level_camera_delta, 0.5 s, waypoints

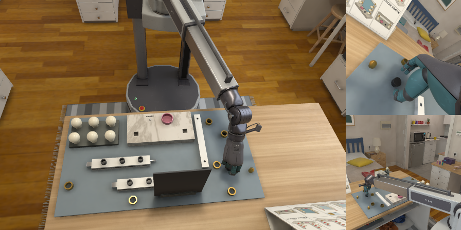R 291 921 383, 0 100 0, -7 0 -100, 54, tips 15 13 122, 24 82 123, 6 82 123, -9 31 78, -18 32 70. Base. Camera 973, 4 83 56, 100 -5 0

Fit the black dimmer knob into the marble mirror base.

R500525500500500500473t500512500i500484500m500484500r500500499l500500500 B500500500
